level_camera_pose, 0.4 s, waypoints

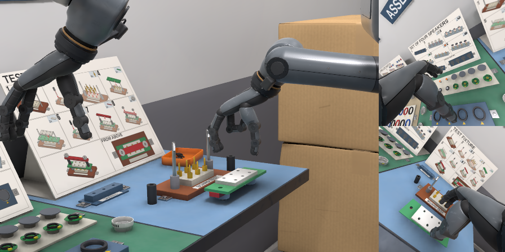R 91 318 1293, -1 100 -1, -89 0 46, 68, tips 17 4 123, 27 88 124, 6 89 125, -13 40 66. L -227 203 962, 0 100 0, 98 0 -22, 96, tips 17 13 122, 29 -106 123, 6 -107 125, -18 -107 121. Camera 419, -1 20 98, 100 3 0
R523580573499600499411500546068t500500500i500500500m500500500r500500500 L443551490500600500598500478096t500500500i500500500m500500500r500500500

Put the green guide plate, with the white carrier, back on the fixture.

R523592572500600500415500553067t500503500i500498500m500499500 L443551491500600500598500478096
